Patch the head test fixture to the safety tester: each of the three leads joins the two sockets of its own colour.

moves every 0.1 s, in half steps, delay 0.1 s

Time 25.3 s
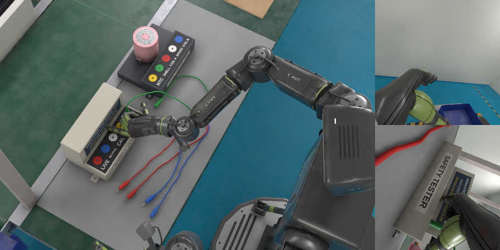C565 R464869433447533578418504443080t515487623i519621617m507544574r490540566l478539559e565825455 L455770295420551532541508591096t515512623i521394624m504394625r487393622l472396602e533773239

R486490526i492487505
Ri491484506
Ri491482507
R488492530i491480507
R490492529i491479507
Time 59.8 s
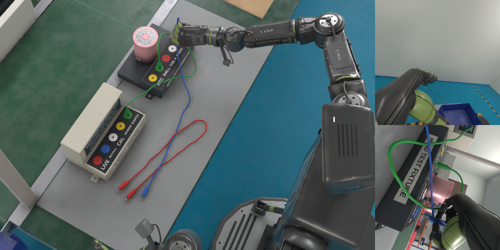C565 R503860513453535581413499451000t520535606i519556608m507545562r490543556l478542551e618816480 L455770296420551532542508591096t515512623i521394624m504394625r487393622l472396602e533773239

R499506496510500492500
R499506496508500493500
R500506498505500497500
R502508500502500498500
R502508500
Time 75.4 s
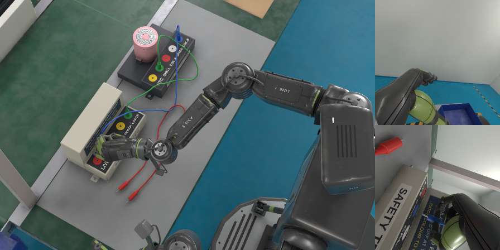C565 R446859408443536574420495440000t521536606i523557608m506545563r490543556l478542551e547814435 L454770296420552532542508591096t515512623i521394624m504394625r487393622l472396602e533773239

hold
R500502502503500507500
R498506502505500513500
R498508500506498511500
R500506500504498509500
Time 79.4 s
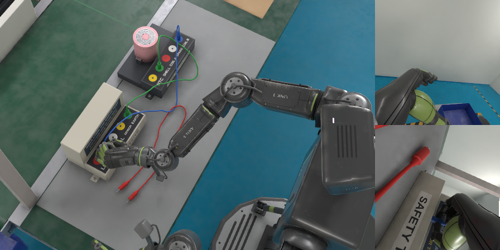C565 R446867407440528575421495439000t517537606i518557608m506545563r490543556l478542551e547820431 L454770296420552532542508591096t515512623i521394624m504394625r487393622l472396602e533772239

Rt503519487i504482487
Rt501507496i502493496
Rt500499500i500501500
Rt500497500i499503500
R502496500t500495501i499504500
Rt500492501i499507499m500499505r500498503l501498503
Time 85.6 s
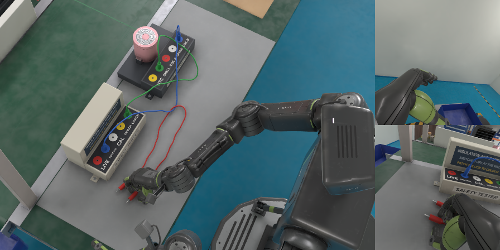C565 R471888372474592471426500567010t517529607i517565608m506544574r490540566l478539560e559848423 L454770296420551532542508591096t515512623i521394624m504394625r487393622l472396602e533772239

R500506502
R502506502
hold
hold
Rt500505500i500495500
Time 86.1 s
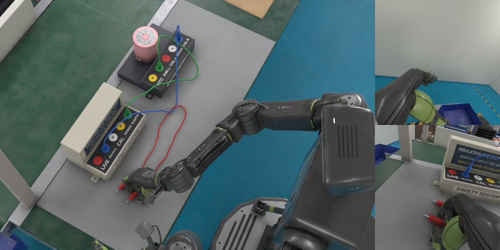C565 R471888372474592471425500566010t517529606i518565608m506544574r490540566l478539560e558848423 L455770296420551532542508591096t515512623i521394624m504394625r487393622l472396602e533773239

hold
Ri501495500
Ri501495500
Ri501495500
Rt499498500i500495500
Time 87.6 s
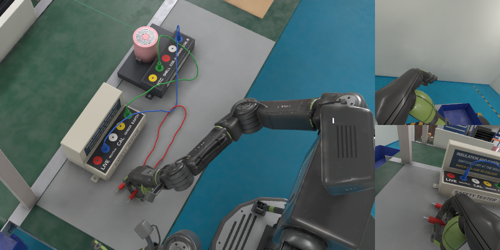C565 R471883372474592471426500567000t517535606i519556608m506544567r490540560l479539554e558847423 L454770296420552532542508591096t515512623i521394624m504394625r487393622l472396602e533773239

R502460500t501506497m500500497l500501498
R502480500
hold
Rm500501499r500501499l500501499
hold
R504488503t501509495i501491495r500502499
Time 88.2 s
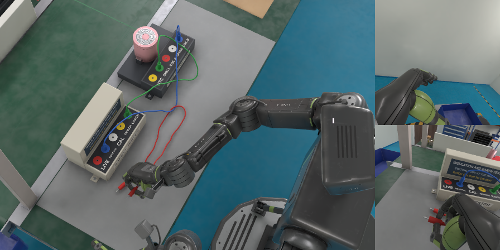C565 R471877372474592471426500567001t518535606i519557608m506544563r490541557l478541551e556845424 L454770296420552532542508591096t515512623i521394624m504394625r487393622l472396602e533773239

R505474507t502511494i502489493l500501500
R508458522502496500500t501513494i502488494e495478523
R512446539502488498500
R516442552500478498500i500488493
R518446559502470500500
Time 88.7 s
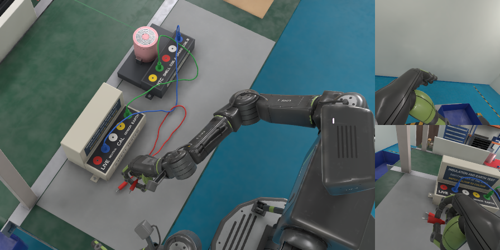C565 R472869376476592471423500564000t517535606i524555608m506545563r490543556l478542551e556841430 L454770296420551532542508591096t515512623i521394624m504394625r487393622l472396602e533772239

R520450561503466505500t505513492
R519454563503464507500
R519456565505466507500
R521458568506466509500e541470568
R520460570506466511500
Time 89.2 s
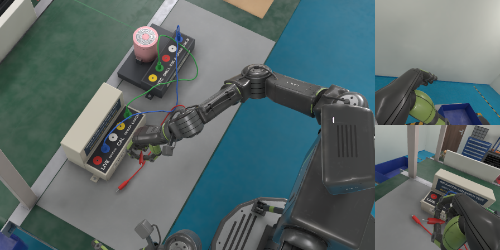C565 R477856393482593467407495537000t516535606i524555607m506545563r490543556l478542551e565835449 L455770296420552532542508591096t515512623i521394624m504394625r487393622l472396602e533773239

R522464570505468513500t505515492i497487492
R520466570507470516500t505514492i497488492m500500499
R521470568511470517500i498488493
R519472565510472519500t504513492i500489493
R519476563510474520500
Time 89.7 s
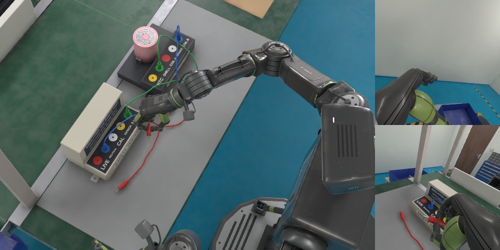C565 R482847412479593469402481507000t518535606i519556608m506545562r490543556l478542551e579829464 L455770296420551532542508591096t515512623i521394624m504394625r487393622l472396602e533773239

R518482561512474521500
R518484559514476521500
R516486559515476524500t502514492i499486490
R517490557515478524500i499486491
R515494554517478524500t503514492
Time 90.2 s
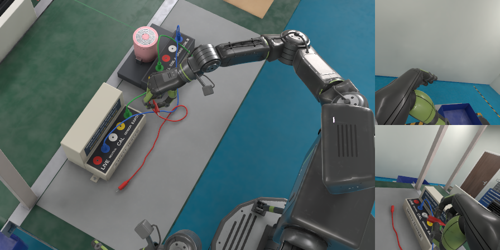C565 R486842431466591474411461478000t519535606i521556608m506545562r490543556l478542551e595826473 L455770296420551532542508591096t515512623i521394624m504394625r487393622l472396602e533773239

R516496552517480524500t503514493i502488493
R516498552519482525500t502513494i502489494e533500509
R515498554521482525500
R513502554522482523500t501513493
R514504550522482523500i502489493
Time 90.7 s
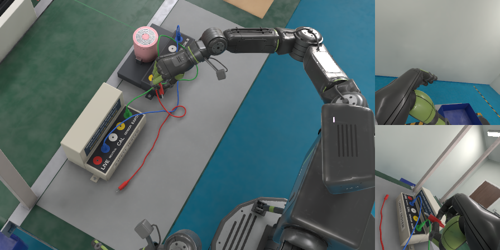C565 R489841444452586482425449457000t521535606i518556608m506545562r490543556l478542551e602827475 L454770296420551532542508591096t515512623i521394624m504394625r487393622l472396602e533773239

R514506550524484523500
R512508551524484523500
R512510551524484523500
R512510550526486524500
R510512549526488522500
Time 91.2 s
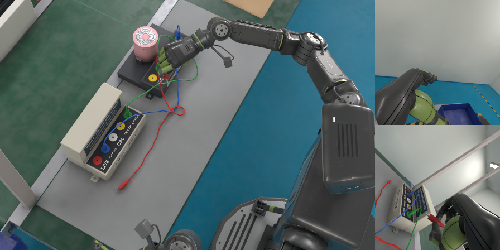C565 R491843459437577490445446436000t521535606i519556608m506545562r490543556l478542551e606832473 L455770296420552532542508591096t515512623i521394624m504394625r487393622l472396602e533773239

R509512547526488522500
R509512545528488520500e501508496
R509514545528488520500e498506498
R507512544528488520500
R506516540529490518500
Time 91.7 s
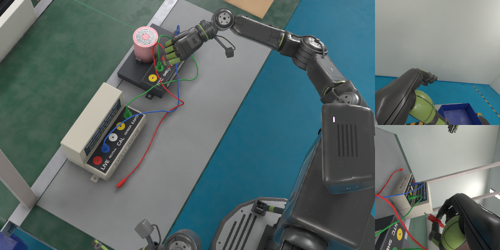C565 R493847473422562500466457416000t521535606i519556608m506545562r490543556l478542551e606837471 L455770296420552532542508591096t515512623i521394624m504394625r487393622l472396602e533773239

R505514536531490519500t500512493
R503516533531490519500
R501516533529492518500
R500516531529492516500
R498516528530492514500
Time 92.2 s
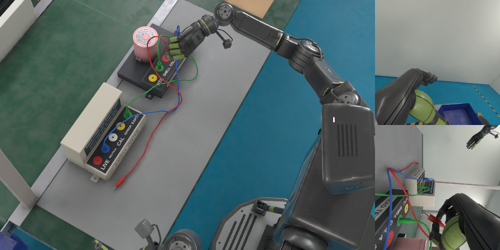C565 R494851482413548507479475406000t520535606i519556608m506545562r490543556l478542551e604838470 L455770296420551532542508591096t515512623i521394624m504394625r487393622l472396602e533773239

R497518526528492514500
R493522523522494511500
R488522520515498507500
R487518512507500504500t500512493i503488492
R495508505504500501500
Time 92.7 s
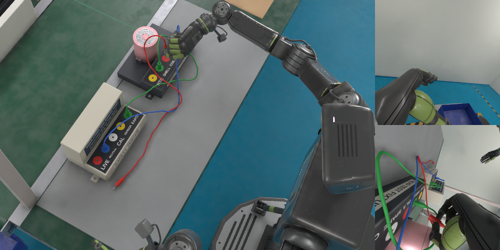C565 R491857489407536510487494401000t520535606i519556608m506545562r490543556l478542551e599839468 L455770296420551532542508591096t515512623i521394624m504394625r487393622l472396602e533773239

hold
hold
hold
hold
hold
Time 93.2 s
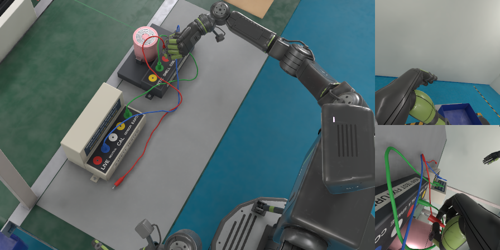C565 R491858490407536511487496401000t520535606i519556608m506545562r490543556l478542551e598839468 L455770296420551532542508591096t515512623i521394624m504394625r487393622l472396602e533773239

hold
hold
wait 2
Rt500512494
hold
R502490500
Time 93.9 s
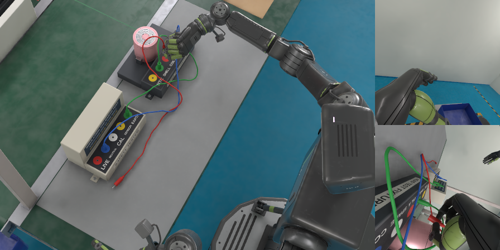C565 R490858490407536511487496401000t519535606i519556608m506545562r490543556l478542551e598839468 L455770296420551532542508591096t515512623i521394624m504394625r487393622l472396602e533773239

R504474499
R509456496496502497500e518484514
R518442494493506492500e528476520
R526454493492508490500
R532486494493506492500
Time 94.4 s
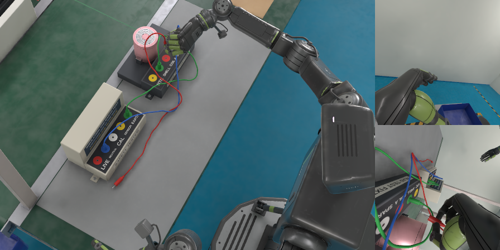C565 R492850489409539512484494401000t519535606i519556608m506545562r490543556l478542551e601836471 L455770296420551532542508591096t515512623i521394624m504394625r487393622l472396602e533773239

R521524498500500500500
R496552507506494509500
R478558508508492512500
R474544505505496507500
R483524503t500515492i503486490
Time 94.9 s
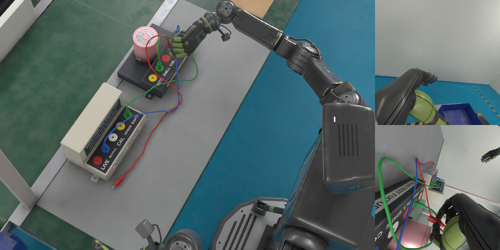C565 R494857490408537512485495401000t519535606i519556608m506545562r490543556l478542551e602839469 L455770296420551532542508591096t515512623i521394624m504394625r487393622l472396602e533773239

Rt500512494i503488492
hold
hold
R500498500
hold
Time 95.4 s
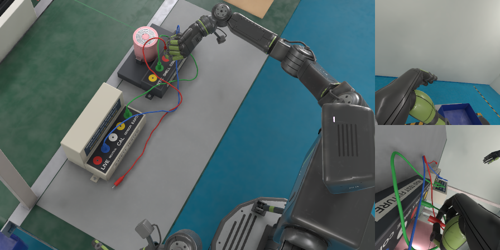C565 R492860490407536511486495401000t518535606i518556608m506545562r490543556l478542551e599840468 L455770296420551532542508591096t515512623i521394624m504394625r487393622l472396602e533773239

hold
hold
hold
hold
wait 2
R502506498505500503500
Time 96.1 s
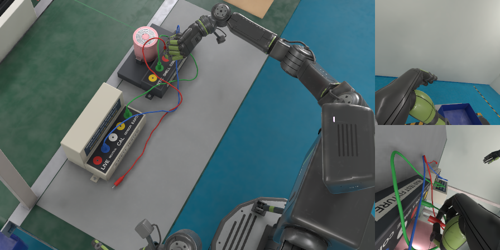C565 R491860490408536512486495401000t518535606i518556608m506545562r490543556l478542551e598840467 L455770296420551532542508591096t515512623i521394624m504394625r487393622l472396602e533773239

R501512496509500504500
R501514496510500502500
R500512498508500502500
R502512500
R502510500
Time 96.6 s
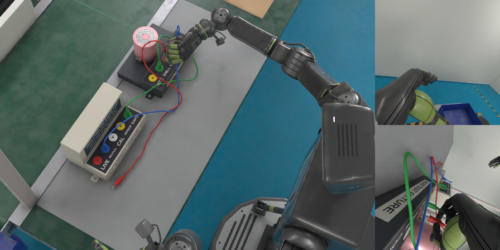C565 R491864490407533514486502401000t518535606i519556608m506545562r490543556l478542551e599841467 L455770296420551532542508591096t515512623i521394624m504394625r487393622l472396602e533773239

R502508500
R502508500
R502506500
R502506498
hold
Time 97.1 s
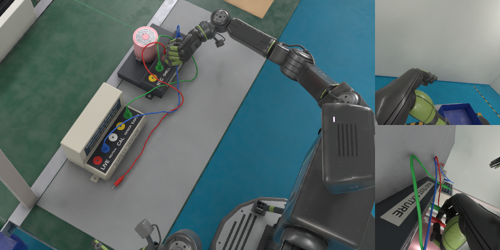C565 R491866490407533514486502401000t518535606i519556608m506545562r490543556l478542551e598842466 L455770296420552532542508591096t515512623i521394624m504394625r487393622l472396602e533773239

R502502500t501513493i503486490
Rt502516491i504484488
Rt502518489i504482486
R502502500t503521487i505480484
Rt503523485i506478482
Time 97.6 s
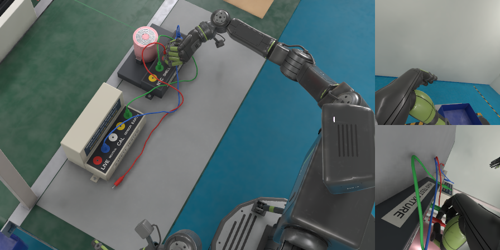C565 R491867490407533514486502401000t518535606i519556608m506545562r490543556l478542551e598842466 L455770296420551532542508591096t515512623i521394624m504394625r487393622l472396602e533773239

Rt503525484i506476480
hold
hold
Ri506476479
hold
hold
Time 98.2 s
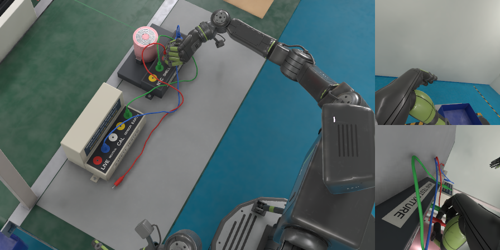C565 R491867490407533514486502401000t517536606i519556608m506545562r490543556l478542551e598843466 L455770296420551532542508591096t515512623i521394624m504394625r487393622l472396602e533773239

R504502501498500502500
R505506503496500501500
R505514503
R503522505
R503524507500500500500
R505528507
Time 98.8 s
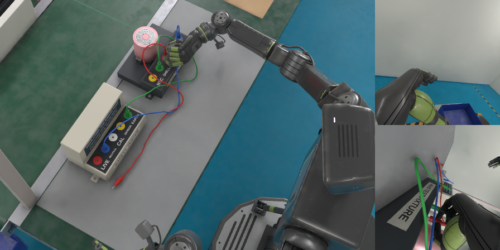C565 R492868490406532513486499401000t517536606i518557608m506545562r490543556l478542551e598843465 L455770296420551532541508591096t515512623i521394624m504394625r487393622l472396602e533773239

R505528507
R505530507t505524483i506476480
hold
R502522509
hold
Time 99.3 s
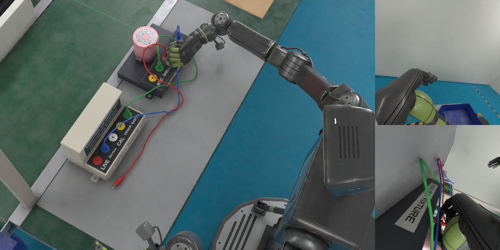C565 R492870490406532513486499401000t516537606i518557609m506545562r490543556l478542551e596843465 L455770295420551532541508591096t515512623i521394624m504394625r487393622l472396602e533773239

R501522506
R502516502
R502508500
R502504500e509498506
R502500498
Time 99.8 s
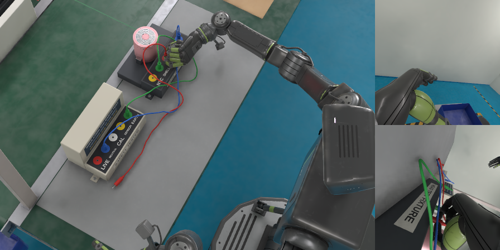C565 R492870490406533513486499401000t516537606i518557609m506545562r490543556l478542551e597843465 L455770296420551532542508591096t515512623i521394624m504394625r487393622l472396602e533773239

R502498498
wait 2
Rt502513492i503486491
Rt499500500i500499500
Rt500498500i500502500
Rt500496500i500504500
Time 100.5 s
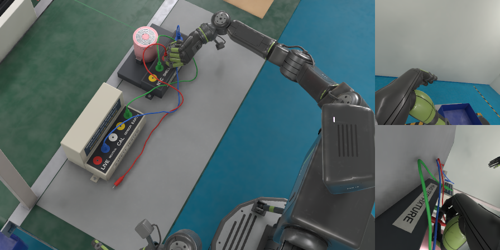C565 R492870490407533513486499401001t516535606i518558609m506545562r490543556l478542551e598843465 L455770296420551532542508591096t515512623i521394624m504394625r487393622l472396602e533773239

Rt500491500i499511499m500499503r500499502l500499501
Rt499479503i497523499m500499507r500498504l501498505
Rt499480511i497527513m500499509r500499503l500499503
Rt499476517i498532517m500499507r500499506l501499506
Rt500472513i500523512m500500505
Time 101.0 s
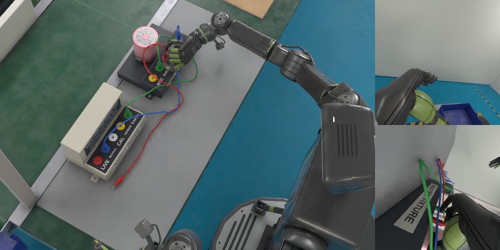C565 R492870490407533513486500401034t516514613i515583617m506543570r490541560l478540555e598843465 L455770296420552532542508591096t515512623i521394624m504394625r487393622l472396602e533773239

Rt502478506i501521503r500499505l501499504
Rt500487500i501525494
Rt499493498i501528491m500500501
Rt498494498i501531489r500500501
Ri501534487
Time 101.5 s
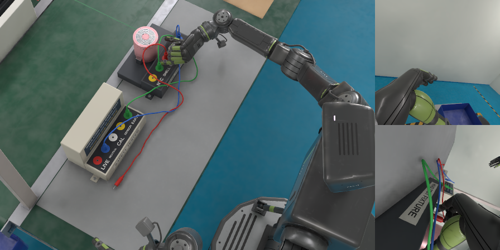C565 R493870492407533514485500401062t516488623i516588628m506543574r490540565l479539559e599843466 L455770297420551532542508591096t515512623i521394624m504394625r487393622l472396602e533773239

Ri501536486
Ri501538484
Rt500500499i501539482
Rt500501500i501540481
Rt500501500i502541479
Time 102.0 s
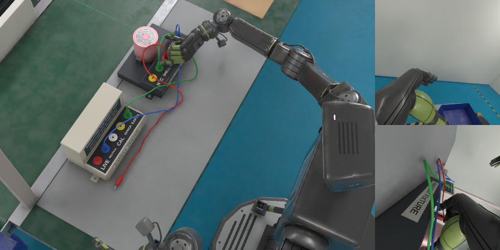C565 R493870493407533515484500401066t515487622i516592627m506543574r490540566l479539559e599842466 L455770297420551532542508591096t515512623i521394624m504394625r487393622l472396602e533773239

Rt500501500i502542478
Rt500501501i501541479
Rt500502501
Ri501541479
Rt500502500
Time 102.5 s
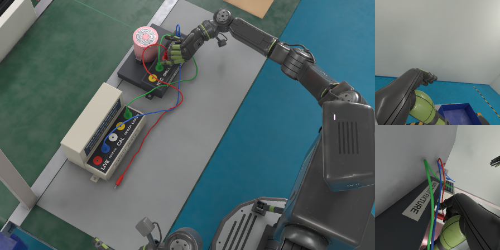C565 R493870494407533515484500401063t515490624i516594627m506543574r490540566l479539559e599842466 L455770297420551532542508591096t515512623i521394624m504394625r487393622l472396602e533773239

hold
hold
hold
Rt500499499
hold
Rt501500500
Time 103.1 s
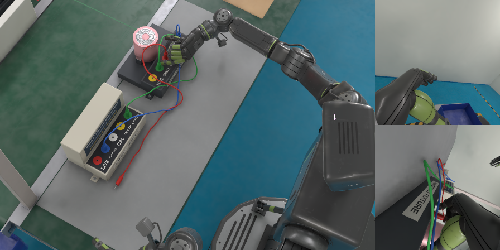C565 R493870494407533515484500401061t515492623i516593627m506543574r490540566l479539559e599842466 L455770297420551532542508591096t515512623i521394624m504394625r487393622l472396602e533773239

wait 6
Ri500540479
Rt499500500
Ri500540479
Rt499500499
Rt500499499
hold
hold
hold
Rt500499500
Ri501540479
hold
hold
hold
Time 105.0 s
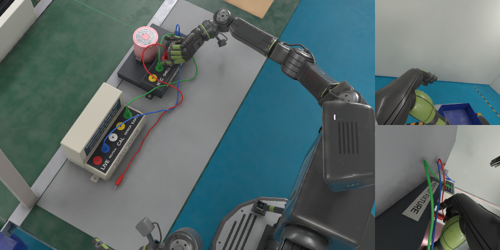C565 R493870494407533515484500401060t515493623i515594627m506543574r490540566l479539559e599842466 L455770297420551532542508591096t515512623i521394624m504394625r487393622l472396602e533773239

Rt501499499
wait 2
Rt501498500
R492500470
R499498467t502499500
R514496462
R529490451495496497500i501541479
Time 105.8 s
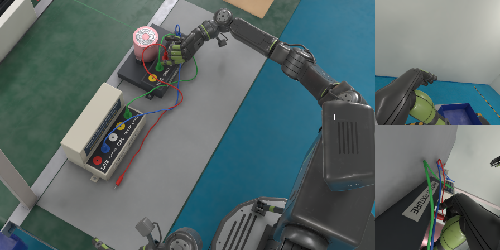C565 R494870493407533515484500401061t517493623i515593627m506543574r490540566l479539559e600843466 L455770297420552532542508591096t515512623i521394624m504394625r487393622l472396602e533773239

R536484438488500491500t501499500
R531480449482508486500t499498500i500509494
R520482463477512481500t497496501i499483510
R507488469474514478500t497496500i499479512
R500488471474516478500i500485507e518480514
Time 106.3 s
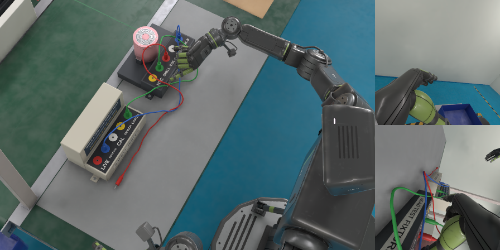C565 R500866482411544515479491403076t517491623i515621616m506543574r490540566l479539559e613844467 L455770295420551532541508591096t515512623i521394624m504394625r487393622l472396602e533773238

R498486469476516479500e513476515
R498484469476516479500
R497484467476516479500
R493484466478516479500
R491486465478518477500
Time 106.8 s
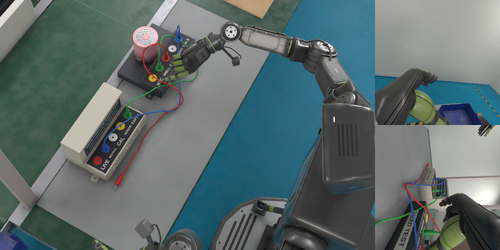C565 R500864474425564516460475412071t515488623i515606623m506543574r490540566l479539559e616839471 L455770296420551532541508591096t515512623i521394624m504394625r487393622l472396602e533773239

R489486465478520477500
R487486463478520479500
R487486463480520479500
R488486461480520477500
R486486460478520477500
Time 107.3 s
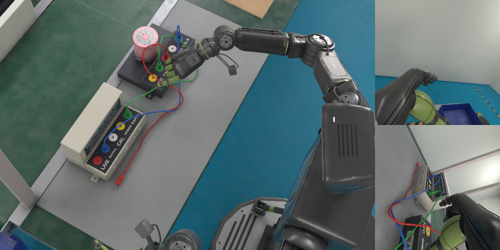C565 R497861464443581513439470426072t515488623i515606623m506543574r490540566l479539559e612833474 L455770296420551532541508591096t515512623i521394624m504394625r487393622l472396602e533773239

R486488458480522477500
R486490458482522478500
R490490469485518485500
R495494485e487492501
hold
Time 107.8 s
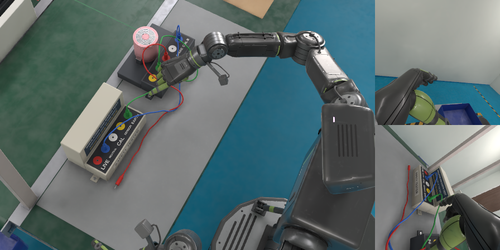C565 R493859454462592508421472445072t515488623i515606623m506543574r490540566l479539559e604830474 L454770296420552532541508591096t515512623i521394624m504394625r487393622l472396602e533773239

R504498501500500500500
hold
hold
hold
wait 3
R494494482492510490500
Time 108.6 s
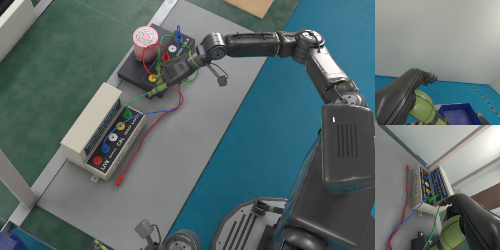C565 R493859453463592507421472446072t515488623i515606623m506543574r490540566l479539559e603829474 L455770296420551532542508591096t515512623i521394624m504394625r487393622l472396602e533773239

R487492465485520483500
R483490454484524480500
R483490454484526480500
R483492454484526480500
R484496452484526480500
